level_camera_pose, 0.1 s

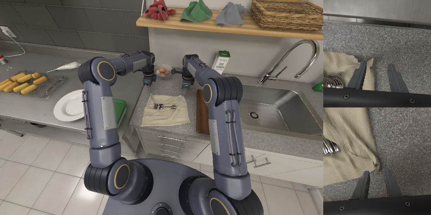R 152 574 553, 0 100 0, 19 0 98, 27. L -79 576 584, 0 100 0, 19 0 98, 39. Base. Head 11 54. Camera 636, 0 81 59, 100 0 0
R538644388500600500519500598027 L480644396500600500519500598039 B500500500 E500500

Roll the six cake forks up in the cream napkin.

R538643387500600500519500598030 L480642395500600500519500598044
